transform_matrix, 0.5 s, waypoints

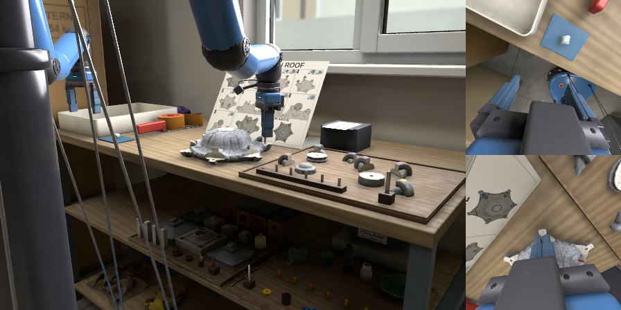R 586 -173 59, 0 1 -100, -77 -64 0, 5. L 438 414 120, 0 0 -100, 0 -100 0, 94. Base. Camera -498 -594 296, 87 43 -25, 44 -90 -1
right matrix: 0.641 -0.767 -0.003 0.586 -0.767 -0.641 0.007 -0.173 -0.007 -0.002 -1.000 0.059; gripper: 0.005
left matrix: 1.000 0.001 0.001 0.438 0.001 -1.000 0.000 0.414 0.001 0.000 -1.000 0.120; gripper: 0.094
base: 0.000 0.000 0.000

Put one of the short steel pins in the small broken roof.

right matrix: 0.641 -0.767 0.001 0.586 -0.767 -0.641 -0.001 -0.173 0.001 0.000 -1.000 0.053; gripper: 0.000
